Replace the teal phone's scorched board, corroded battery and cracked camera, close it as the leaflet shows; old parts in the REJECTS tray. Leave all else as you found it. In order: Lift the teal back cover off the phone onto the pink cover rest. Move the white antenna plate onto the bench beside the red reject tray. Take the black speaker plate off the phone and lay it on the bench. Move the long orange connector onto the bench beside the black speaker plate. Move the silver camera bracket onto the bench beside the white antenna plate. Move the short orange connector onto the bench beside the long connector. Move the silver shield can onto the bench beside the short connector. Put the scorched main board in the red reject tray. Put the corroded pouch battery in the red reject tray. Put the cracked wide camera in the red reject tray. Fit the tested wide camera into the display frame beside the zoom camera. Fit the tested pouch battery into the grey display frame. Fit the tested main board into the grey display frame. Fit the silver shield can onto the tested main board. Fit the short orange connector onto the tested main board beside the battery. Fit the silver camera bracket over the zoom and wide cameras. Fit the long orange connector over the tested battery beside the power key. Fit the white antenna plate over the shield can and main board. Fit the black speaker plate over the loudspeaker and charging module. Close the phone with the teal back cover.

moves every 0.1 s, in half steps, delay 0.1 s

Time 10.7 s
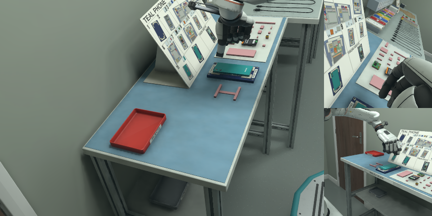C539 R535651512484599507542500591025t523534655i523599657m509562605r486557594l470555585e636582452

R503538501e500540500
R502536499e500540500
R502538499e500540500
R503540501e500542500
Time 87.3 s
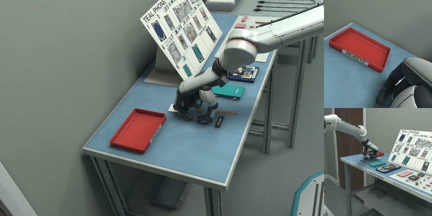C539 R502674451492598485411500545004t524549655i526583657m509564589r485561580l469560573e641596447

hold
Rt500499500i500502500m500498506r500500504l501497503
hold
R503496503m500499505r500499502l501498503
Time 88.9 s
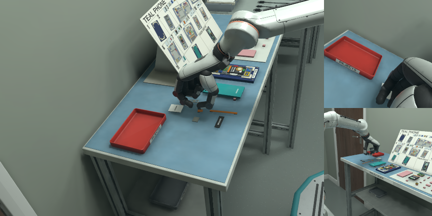C539 R506662457492599485411499546002t525549654i526583656m509561604r486557593l470555584e646595448

R547494595500504500500
R547496595500504500500
R546498593
R547498595499502498500
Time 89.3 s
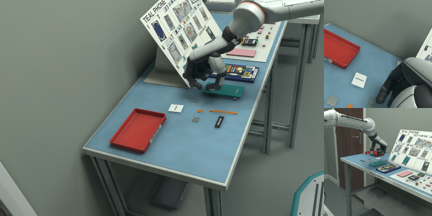C539 R515661478491598484412499547002t525549655i526584656m509561605r486557594l470556584e652594448

R546500593501504497500
R544498594502504499500
R545498592502504499500
R546500593
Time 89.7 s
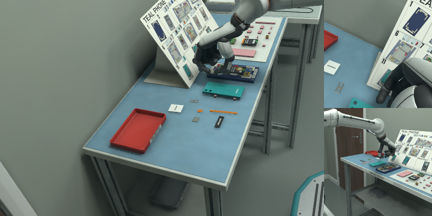C539 R525661499491598484413500549003t525549655i526584656m509561605r486557594l470556584e653594449

R546500593502504499500
R540506585
R535518568
R521528543
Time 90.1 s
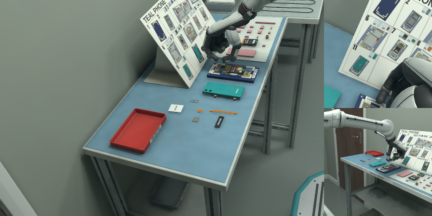C539 R533663517491598485414500551003t525549655i526584656m509561605r486557594l470556584e652594452

R510532517
R503524503502502499500
hold
hold
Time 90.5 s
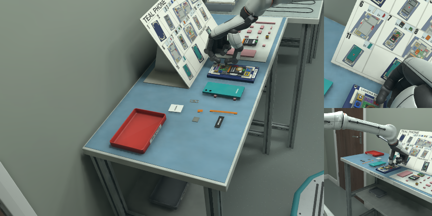C539 R534668519491598485414500551003t525549655i526584656m509561605r486557594l470556584e651594452

hold
hold
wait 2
R499500498
hold
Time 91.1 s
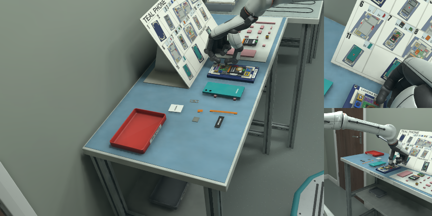C539 R534668519491599485414500551003t525549655i526584656m509561605r486557594l470556584e651594452

hold
hold
R503506501
R503512501
R502510499
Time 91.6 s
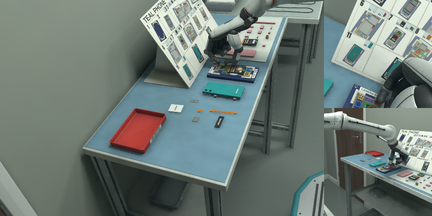C539 R534669519491599485414500551003t525549655i526584656m509561605r486557594l470556584e651594452

hold
R502500499
hold
Rt500503500i500498500
Rt500505500i500496500
